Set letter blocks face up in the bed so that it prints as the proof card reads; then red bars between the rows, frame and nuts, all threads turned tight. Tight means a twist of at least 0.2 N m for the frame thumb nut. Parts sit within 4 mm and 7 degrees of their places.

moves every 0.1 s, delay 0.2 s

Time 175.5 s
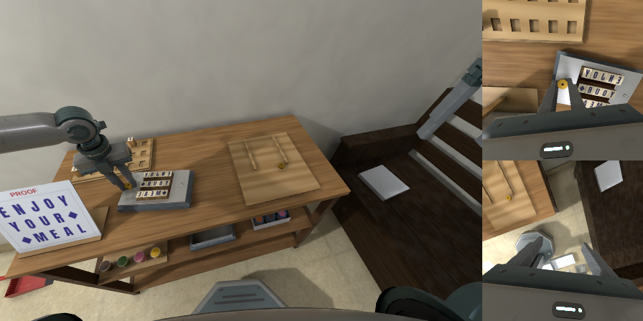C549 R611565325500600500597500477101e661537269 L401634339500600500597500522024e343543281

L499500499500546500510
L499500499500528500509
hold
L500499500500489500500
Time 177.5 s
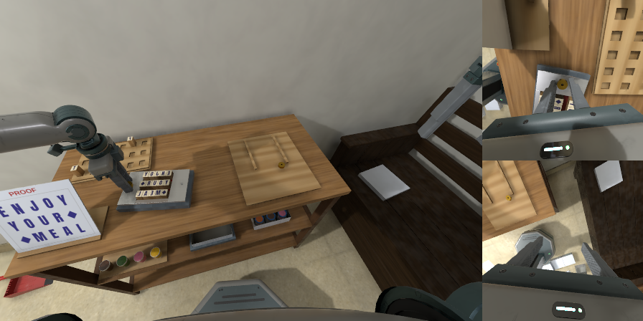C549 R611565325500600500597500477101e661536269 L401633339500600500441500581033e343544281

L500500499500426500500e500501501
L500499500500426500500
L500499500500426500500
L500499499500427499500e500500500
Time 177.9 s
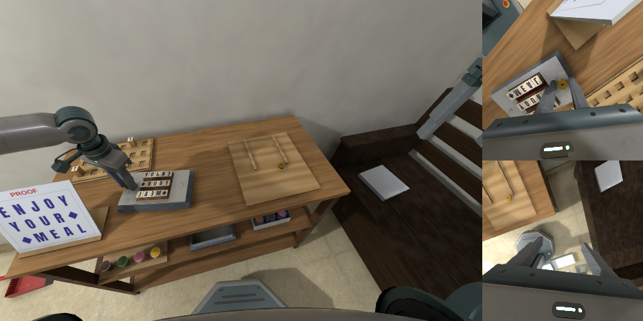C549 R611565325500600500597500477101e662537269 L401634339500600500401500510033e343545281

L499499499500427499500
L499499499500426500500
L500499499500426500500
L500500499500426500500e501500502
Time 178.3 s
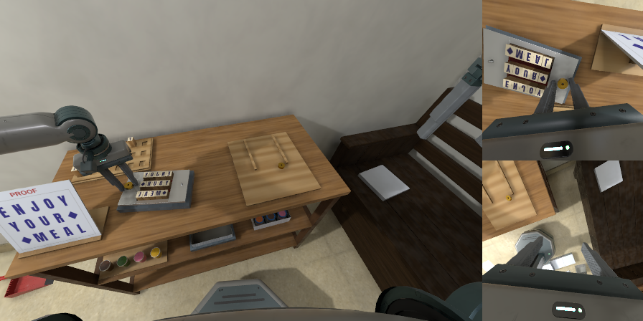C549 R611565325500600500597500477101e662537269 L401634339500600500425500434033e343545281

L500499499500427500500
L500499499500437500500
L500499499500453500500
L500500499501471500500
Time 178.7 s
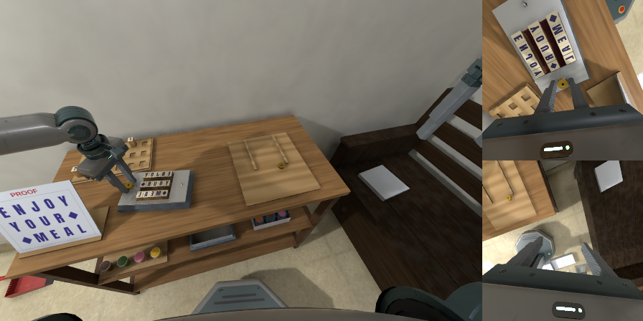C549 R611566325500600500597500477101e662537269 L401634339500600500498500400033e343546281

L499500499501485500500
hold
L500499499500498500488
hold
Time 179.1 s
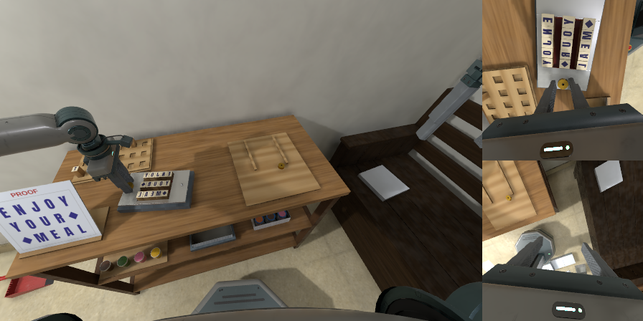C549 R611566325500600500597500477101e662537269 L401635339500600500532500405033e342547280

hold
hold
L500499500500523500495
L500499500500547500500e501496502
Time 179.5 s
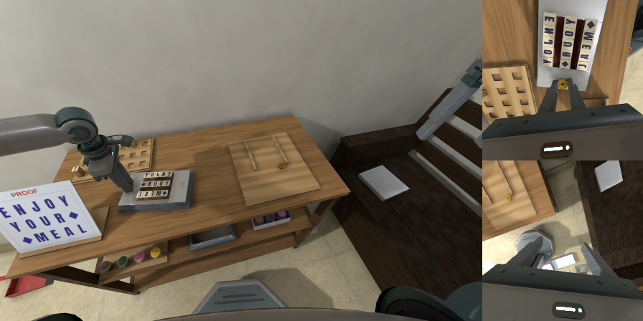C549 R611566325500600500597500477101e662537269 L401635339500600500533500406025e342547281

L500499500500564500500
L500499500500571500500
L500499499500573500500
L500499499500574500500e501498502
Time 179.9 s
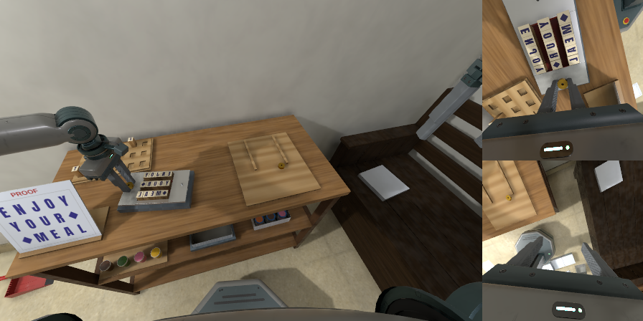C549 R611566325500600500597500477101e662537269 L401634339500600500474500403025e343546281

L500499499500574500500
L500499499500574500500
L500499499500574500500e500498500
L500499499500574500500
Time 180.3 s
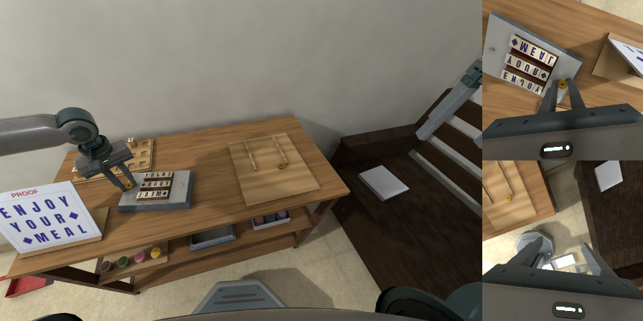C549 R611566325500600500597500477101e662537269 L401635339500600500411500454025e343546281

L499499499500574500500e501498501
L499499499500574500500
L499499499500574500500e501497502
L499499499500574500500
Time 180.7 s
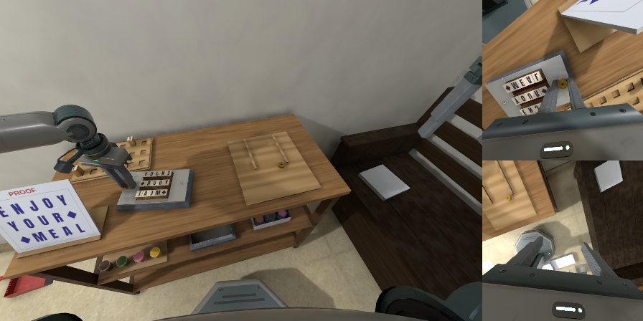C549 R611565325500600500597500477101e661536269 L401633339500600500406500535024e343544281

L499499499501573500500
L499499499501573500500e501497501
L499499499501574500500
L499499499501574501500
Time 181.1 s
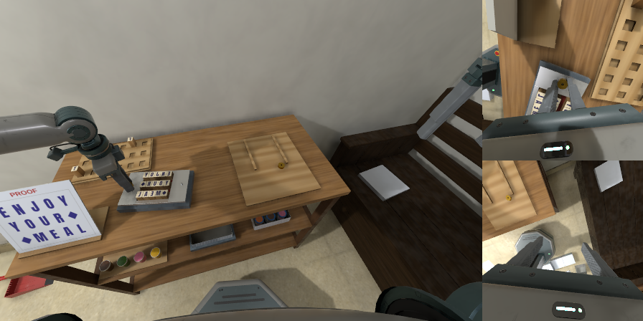C549 R611565325500600500597500477101e661537269 L401634339501600500463500593024e343544281

L499499500501574501500
L499499500501574500500e502497503
L499499500500574500500
L499499500500574500500
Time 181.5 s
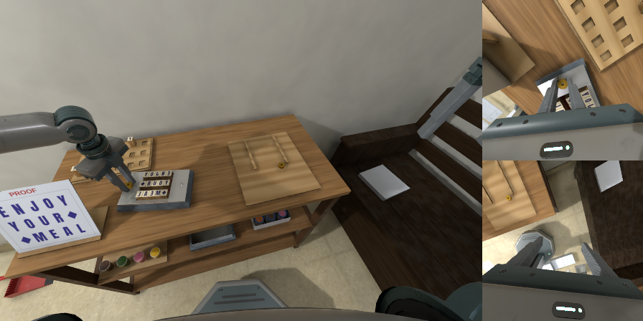C549 R611565325500600500597500477101e661537269 L401634339500600500544500590024e343544281

L499499500501574500500
L499499500501574500500e500498500
L499499500501574500500
L499499500501571500500
